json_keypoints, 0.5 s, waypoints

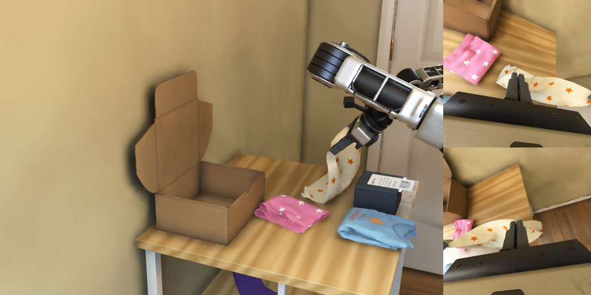R 508 -190 157, 63 33 -71, 30 -94 -17, 2. L 438 26 156, 69 10 -71, 30 -94 17, 2. Base. Camera -257 1237 652, 64 -69 -34, -74 -68 0
{"right": {"points": [432.9, -230.0, 242.3, 504.6, -179.7, 159.4, 511.4, -200.8, 155.6]}, "left": {"points": [354.1, 14.0, 241.6, 440.9, 15.7, 158.0, 434.2, 36.3, 154.3]}, "base": [0.0, 0.0, 0.000]}

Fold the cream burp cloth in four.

{"right": {"points": [407.1, -238.3, 219.9, 478.3, -189.5, 135.9, 484.2, -208.3, 132.4]}, "left": {"points": [327.8, 5.7, 218.9, 414.1, 7.6, 134.9, 407.5, 27.9, 131.3]}, "base": [0.0, 0.1, 0.000]}
